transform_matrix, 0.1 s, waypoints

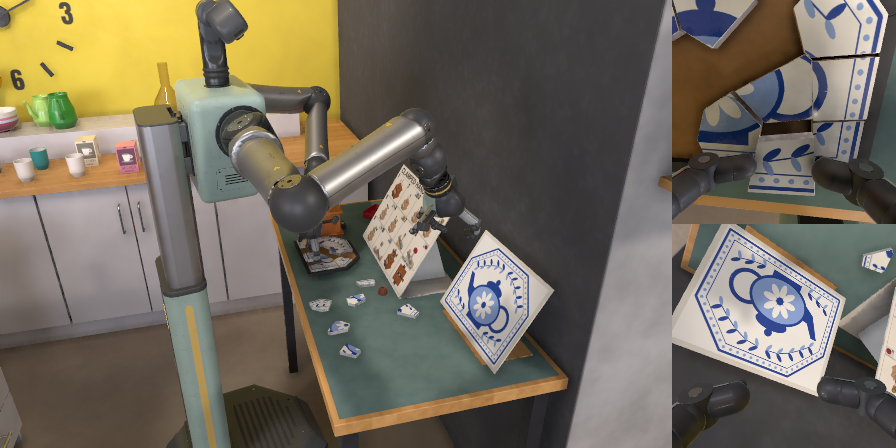R 466 -482 342, 45 14 -88, -47 88 -10, 41, tips 0 -30 130, 23 100 132, 0 28 131, -23 102 129. L 310 67 42, 5 2 -100, -14 -99 -3, 33, tips 0 26 130, 23 -100 131, 0 -25 131, -23 -103 129. Base. Camera -192 -1390 903, 33 83 -44, 92 -38 -3
right matrix: -0.759 -0.472 0.449 0.466 -0.462 0.876 0.140 -0.482 -0.459 -0.101 -0.883 0.342; gripper: 0.041; thumb: 0.000 -0.030 0.130; index: 0.023 0.100 0.132; middle: 0.000 0.028 0.131; ring: -0.023 0.102 0.129
left matrix: 0.990 -0.135 0.047 0.310 -0.137 -0.990 0.024 0.067 0.043 -0.030 -0.999 0.042; gripper: 0.033; thumb: 0.000 0.026 0.130; index: 0.023 -0.100 0.131; middle: 0.000 -0.025 0.131; ring: -0.023 -0.103 0.129
base: 0.000 0.000 0.000

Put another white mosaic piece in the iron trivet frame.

right gripper: 0.040; thumb: 0.000 -0.029 0.130; index: 0.023 0.103 0.128; middle: 0.000 0.027 0.131; ring: -0.023 0.103 0.129
left matrix: 0.988 -0.147 0.046 0.310 -0.148 -0.989 0.025 0.067 0.042 -0.032 -0.999 0.042; gripper: 0.019; thumb: 0.000 0.008 0.120; index: 0.023 -0.103 0.129; middle: 0.000 0.001 0.117
base: 0.000 0.000 -0.001
